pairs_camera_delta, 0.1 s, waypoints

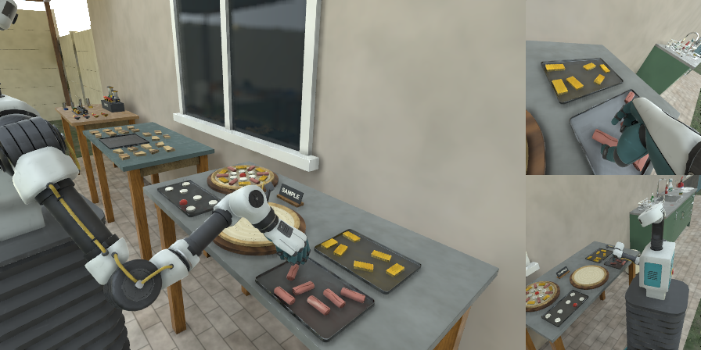R 83 229 867, 8 82 57, 94 13 -32, 25, tips 15 19 125, 15 75 125, 6 44 74, -10 40 66, -21 39 60. Base. Camera 585, 0 -93 -36

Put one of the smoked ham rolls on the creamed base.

position x=+0 y=+1 z=+1 rotation rx=+0.2 ry=-0.1 rz=-0.6 grip=+1 thumb thumb_x=+0 thumb_y=+0 thumb_z=+0 index index_x=+0 index_y=+0 index_z=+0 middle middle_x=+0 middle_y=+0 middle_z=+1 ring ring_x=+0 ring_y=+0 ring_z=+0 little little_x=+0 little_y=+0 little_z=+0 | base forward=+0 left=-1 turn_left=+0.0
